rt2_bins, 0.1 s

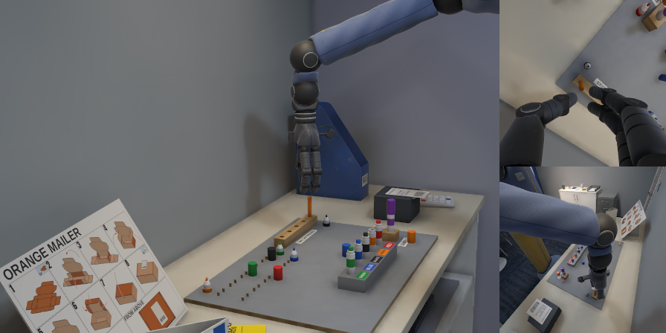R 758 -616 132, -1 5 -100, -35 93 6, 18, tips 0 -21 177, 15 20 178, -15 20 178. Base. Camera 586 1161 603, 18 -96 -23, -98 -18 -3

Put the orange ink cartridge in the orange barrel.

0 128 128 127 128 128 128 224 128 128 128 128 128 128 128 128 128 128 128 128
